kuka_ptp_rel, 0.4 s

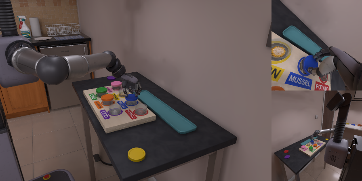R joints 139 85 35 122 55 67 -110, 462 -326 931, 0 0 -100, 90 -43 0, 31, tips 13 17 105, 20 61 105, 5 61 106, -8 34 55. Torso joints 756. Base. Camera -11 -1090 1336, 50 77 -40, 83 -55 -2

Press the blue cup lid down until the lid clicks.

PTP_REL {A1 -1.72, A2 -0.72, A3 -1.26, A4 -0.53, A5 -1.77, A6 -2.25, A7 1.78}
GRIP(30.1)
SET_middle({middle_x 0.0, middle_y -0.4, middle_z -1.3})
